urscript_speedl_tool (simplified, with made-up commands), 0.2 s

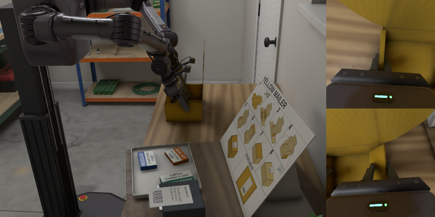R 64 659 1353, 47 88 -4, -11 2 -99, 36. L 86 699 1558, 42 91 -3, -12 2 -99, 10. Base. Camera 728, -2 44 90, 100 5 0

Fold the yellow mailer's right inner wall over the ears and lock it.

right: speedl(in_tool([-0.032, 0.018, 0.061, 0.01, -0.02, 0.01]), a=5)
right: rq_move(196)
left: speedl(in_tool([0.000, 0.000, 0.000, 0.00, 0.00, 0.00]), a=5)
left: rq_move(235)
set_base([0.000, 0.000, 0.00])
